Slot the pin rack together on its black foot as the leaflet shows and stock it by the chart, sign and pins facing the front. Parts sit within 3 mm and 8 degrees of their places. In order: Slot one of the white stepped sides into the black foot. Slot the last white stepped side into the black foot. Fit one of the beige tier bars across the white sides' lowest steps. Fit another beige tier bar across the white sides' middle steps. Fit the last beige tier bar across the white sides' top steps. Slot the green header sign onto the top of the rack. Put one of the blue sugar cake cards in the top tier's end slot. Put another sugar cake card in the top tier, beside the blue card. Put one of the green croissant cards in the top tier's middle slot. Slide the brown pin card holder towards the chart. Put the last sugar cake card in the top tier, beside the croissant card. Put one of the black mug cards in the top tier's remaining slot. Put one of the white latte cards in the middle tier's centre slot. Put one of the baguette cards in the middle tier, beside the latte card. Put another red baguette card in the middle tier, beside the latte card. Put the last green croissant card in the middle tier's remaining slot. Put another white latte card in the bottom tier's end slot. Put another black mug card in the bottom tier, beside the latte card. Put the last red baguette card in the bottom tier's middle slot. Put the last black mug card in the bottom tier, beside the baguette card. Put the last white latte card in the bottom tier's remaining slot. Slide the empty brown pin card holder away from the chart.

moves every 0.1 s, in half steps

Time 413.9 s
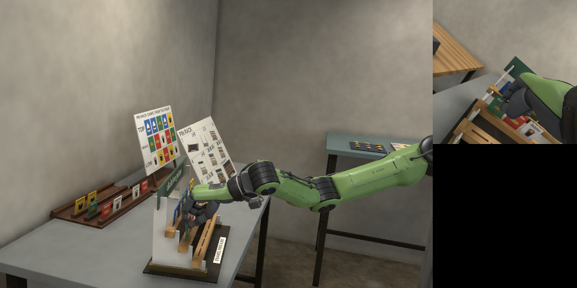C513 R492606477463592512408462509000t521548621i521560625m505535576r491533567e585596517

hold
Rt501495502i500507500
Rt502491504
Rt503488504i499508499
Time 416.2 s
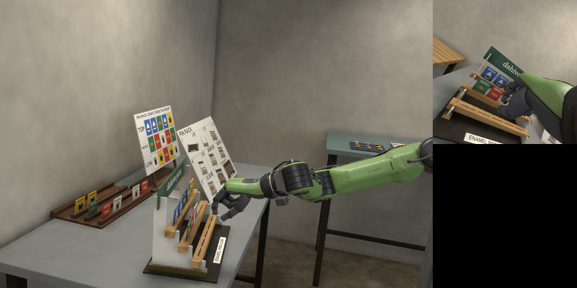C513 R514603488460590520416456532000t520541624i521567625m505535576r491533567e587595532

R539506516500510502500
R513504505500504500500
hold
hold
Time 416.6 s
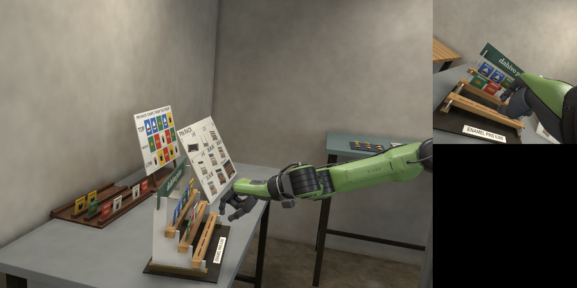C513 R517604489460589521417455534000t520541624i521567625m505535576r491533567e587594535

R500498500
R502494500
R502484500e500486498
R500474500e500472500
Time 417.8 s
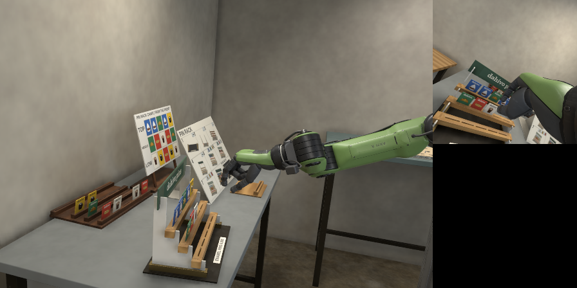C513 R517582489460589521417455534000t520541624i521567625m505535576r491533567e587575535

R500458500e500460498
R500462500e500460500
R502462500e500460500
R502458500e500460500
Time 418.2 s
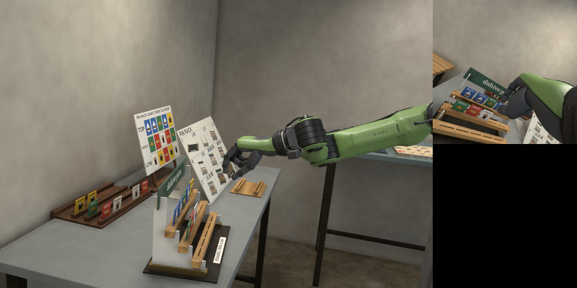C513 R517573489460589521417455534000t520541624i521567625m505535576r491533567e587566535

R500460500e500460500
R500460500e500460500
R500460500e500460500
R500460500e500460500
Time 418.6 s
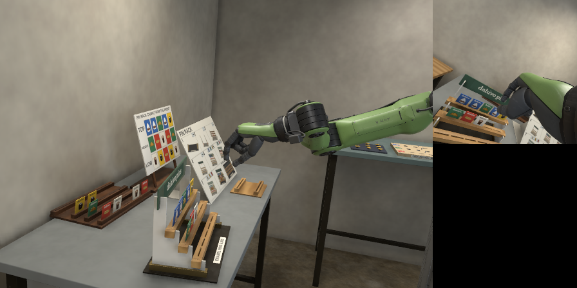C513 R517565489460589521417455534000t520541624i521567625m505535576r491533567e587557535

R500460500e500460500
R502460500e500460500
R502460500e500460500
R500458500e500460500
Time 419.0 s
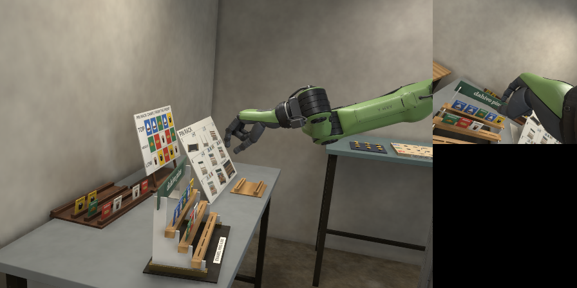C513 R517556489460589521417455534000t520541624i521567625m505535576r491533567e587549535

R500460500e500460500
R500470500e501462502
R502482500e501474502
R502492500e502488500
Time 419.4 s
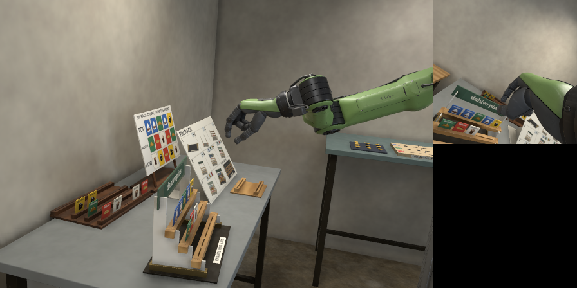C513 R517550489460589521417455534000t520541624i521567625m505535576r491533567e587541535

hold
hold
hold
B500500496
B500500488
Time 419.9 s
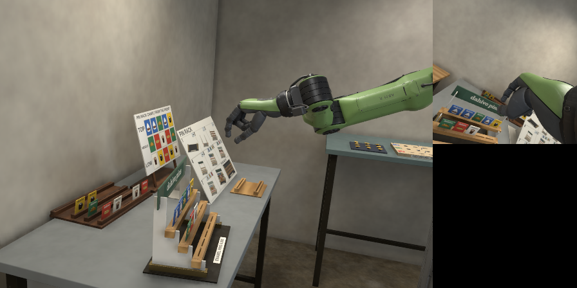C513 R517550490461589521417455535000t520541624i521567625m505535576r491533567e587541536

B500500478
B500500469
R499498504 B500500460
R500498502500502500500 B500500452
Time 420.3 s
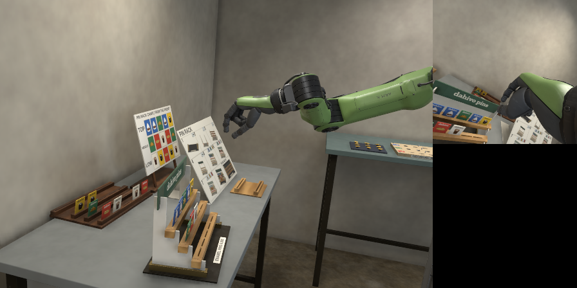C513 R516550507463589525421455542000t520541624i521567625m505535576r491533567e590541546

R500500502 B500500445
B500500439
B500500433
B500500428
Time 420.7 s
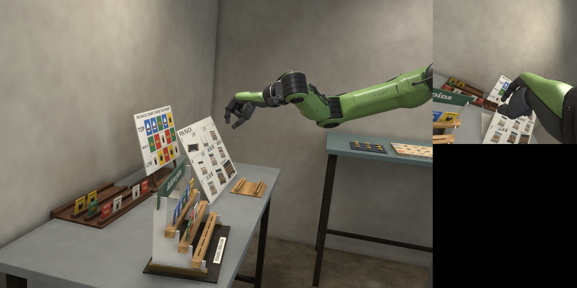C513 R519550542468589531430455556000t520541624i521567625m505535576r491533567e599541567

B500500424
R502498500 B500500421
R502498500 B500500419
B501500418
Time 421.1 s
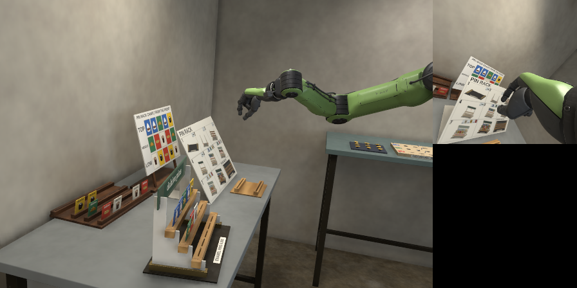C513 R532550586476589538445455571000t520541624i521567625m505535576r491533567e616541591

B501500419
B500500420
B500500423
B500500426
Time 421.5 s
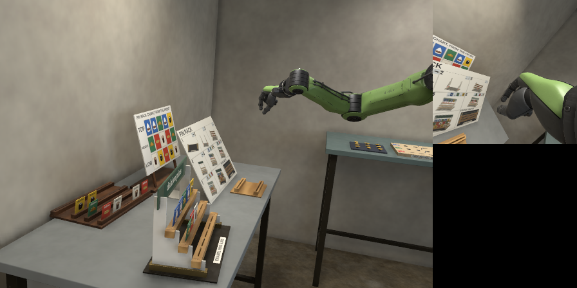C513 R556550626486589543464455582000t520541624i521567625m505535576r491533567e638541611

B500500430
B500500436
B500500443
B500500450
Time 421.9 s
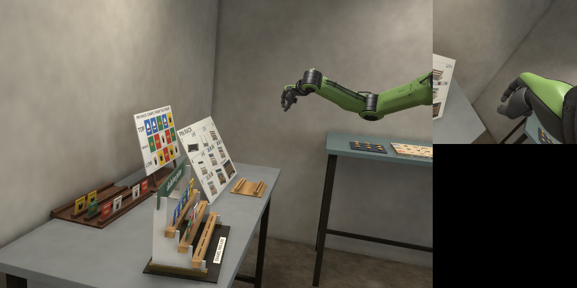C513 R582550653495589544481455587000t520541624i521567625m505535576r491533567e659541622

B500500458
B500500466
R499500499 B500500475
R497500497 B500500484
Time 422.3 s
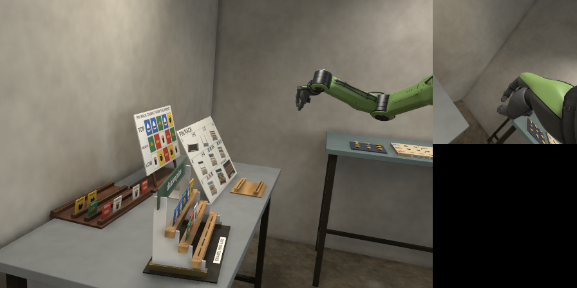C513 R598550666499589545490455589000t520541624i521567625m505535576r491533567e672541627

R497498497500498500500
B504500499
R500500497500500500500 B512500501
B521500500
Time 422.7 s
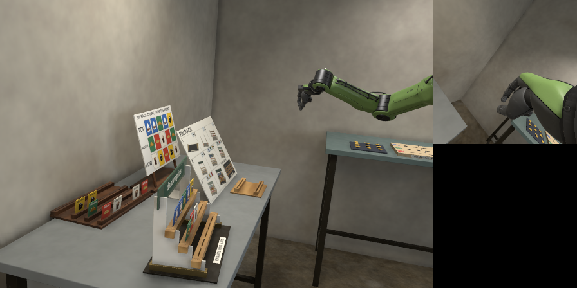C513 R598550667499589545491455589000t520541624i521567625m505535576r491533567e671541627

B529500500
R494502500 B537500499
B545500499
B552500499
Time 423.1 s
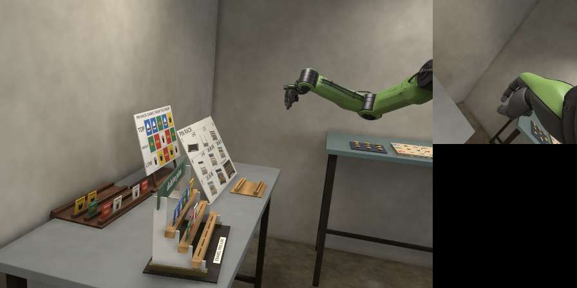C513 R582550667499589545491456589000t520541624i521567625m505535576r491533567e655541627

B557500499
B562500500
B566500500
B568500500
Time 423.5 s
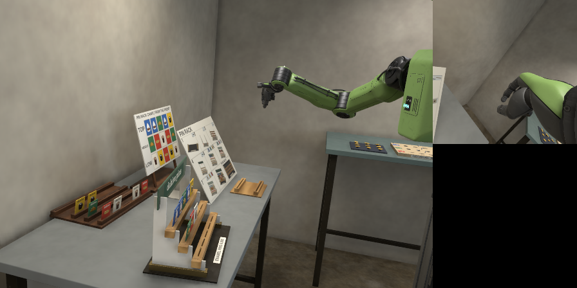C513 R555550667500589545491456589000t520541624i521567625m505535576r491533567e629541628

B569500500
B570500500
B569500500
B567500500
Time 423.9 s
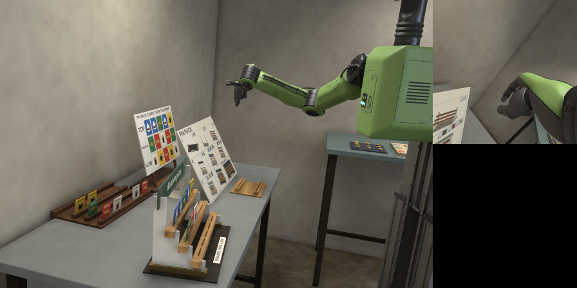C513 R525550667500589545491456589000t520541624i521567625m505535576r491533567e598541628

B563500500
B559500500
B554500500
B547500500
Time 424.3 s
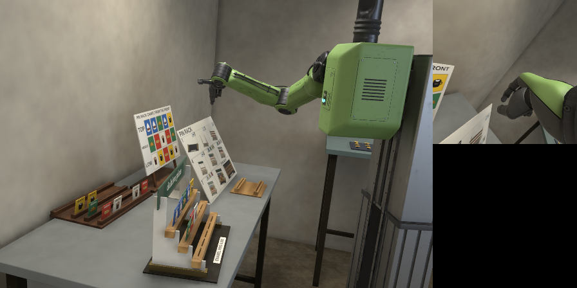C513 R498550667500589545491456589000t520541624i521567625m505535576r491533567e572541628

B540500500
B532500500
B524500500
B515500500
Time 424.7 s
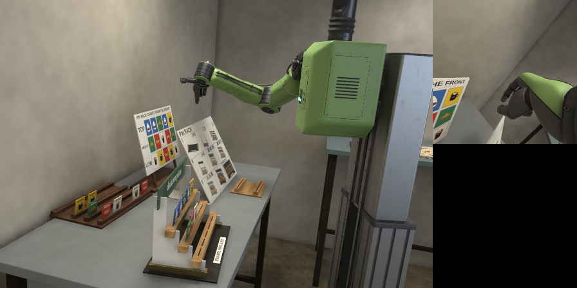C513 R484550667500589545491456589000t520541624i521567625m505535576r491533567e558541628

B507500500
B502500504
B500500513
B499500524
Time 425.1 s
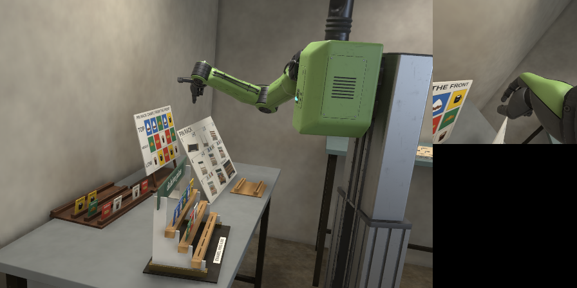C513 R480550666499589545490456589000t520541624i521567625m505535576r491533567e554541627

B499500533
R497500497 B500500541
B500500549
R499498499 B500500557
